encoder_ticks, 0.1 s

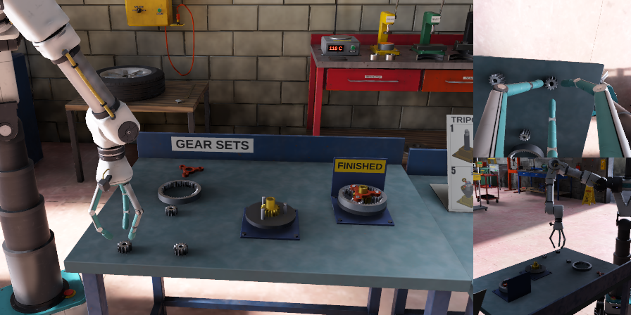R joints 1 114 -59 116 -87 28 71, 203 -508 53, 1 0 -100, -49 87 0, 45, tips 0 -29 199, 25 14 199, -26 15 199. Torso joints 455. Base. Camera -16 -1494 660, 45 81 -39, 87 -49 -1
2058,3348,1378,3366,1057,2372,2856,45,0,-29,199,25,14,199,-26,15,199,455,0,0,2048

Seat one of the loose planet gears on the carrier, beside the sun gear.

2054,3343,1385,3362,1050,2381,2857,46,0,-29,199,25,14,199,-26,15,199,455,0,0,2048
